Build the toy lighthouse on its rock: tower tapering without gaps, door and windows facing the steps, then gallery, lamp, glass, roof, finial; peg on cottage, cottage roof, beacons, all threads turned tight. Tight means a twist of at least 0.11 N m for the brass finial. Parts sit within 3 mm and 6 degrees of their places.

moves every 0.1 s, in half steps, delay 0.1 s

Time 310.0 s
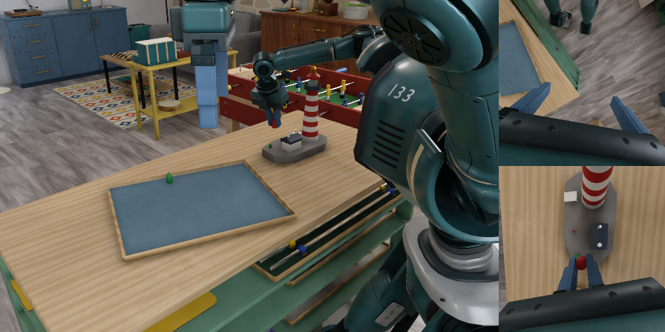C527 R518629576517596523582500443017e581559551 L488547380499600500494500400110e532506320

R520564549
R511556527
R503534510
hold
hold
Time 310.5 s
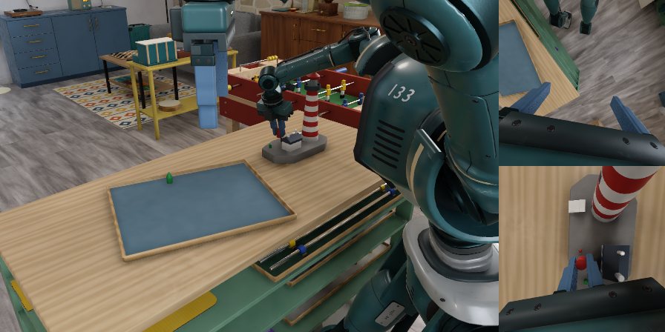C527 R522641586517596524582500443017e580560551 L488547380499600500494500400110e532506320

hold
R507500509
R512502518
R514502520
R508502515
R503504506
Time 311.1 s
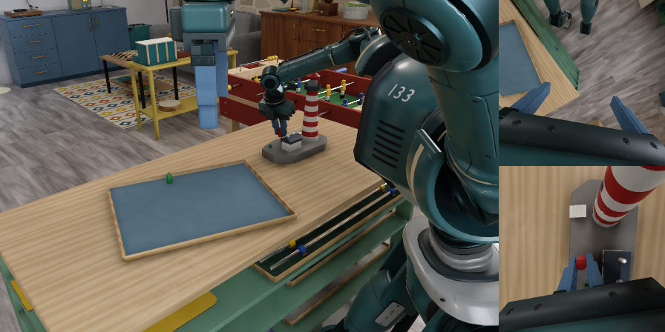C527 R524642589517596524582500443017e580560551 L488547380499600500494500400110e532506320

R502506502
R500510500
R498512498
R498516498
R500518500
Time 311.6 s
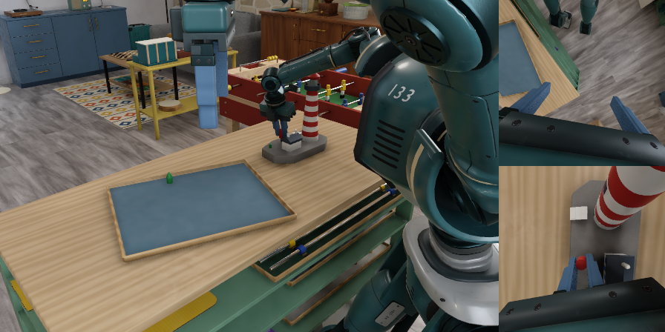C527 R524644589517596524582500443017e580560551 L488547380499600500494500400110e532506320

R500522498498500500500
R500518500
hold
hold
hold
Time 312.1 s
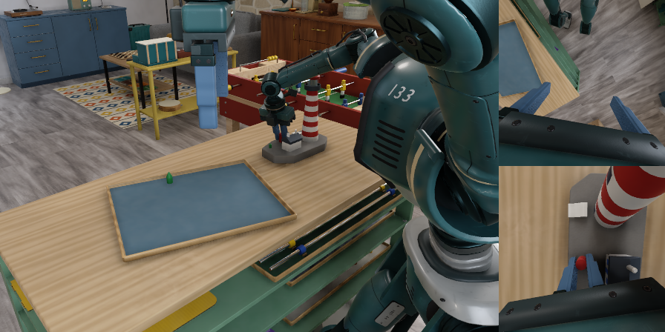C527 R524647590517596524582500443017e578561551 L488547380499600500494500400110e532506320

hold
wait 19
R500504500500500500514
hold
hold
hold
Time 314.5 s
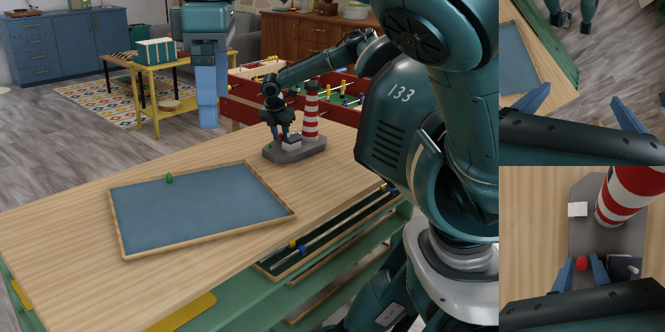C527 R524648590517596524582500443031e578562551 L488547380499600500494500400110e532506320

R497486496
R491460489
R484432482500498500500
R475416473500494500500
R458426463500484500500
